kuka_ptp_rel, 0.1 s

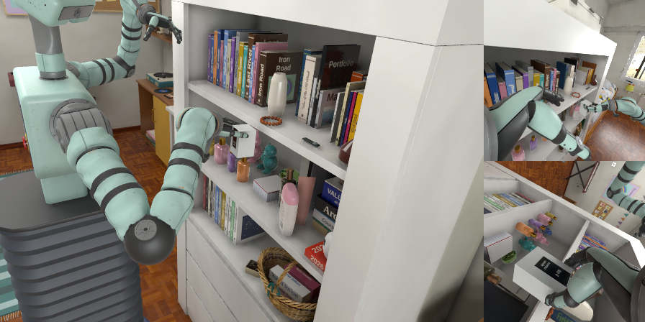R joints 5 67 13 142 -133 57 111, 410 -264 296, 93 -12 -34, 13 99 0, 46, tips 13 7 105, 17 66 105, 3 66 105. L joints 71 50 -4 118 -109 101 -135, 323 75 497, -33 -73 -60, -90 44 -4, 81, tips 13 10 103, 18 -89 104, 3 -89 105. Torso joints 411. Camera -98 -1034 658, 50 74 -44, 84 -54 6

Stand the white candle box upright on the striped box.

R: PTP_REL {A1 -0.89, A2 -2.02, A3 -4.37, A4 -0.96, A5 -0.22, A6 -3.91, A7 -3.36}
R: GRIP(32.0)
L: PTP_REL {A1 -0.25, A2 -0.03, A3 0.00, A4 0.10, A5 -0.04, A6 -0.09, A7 -0.06}
SET_torso({t1 1.2})
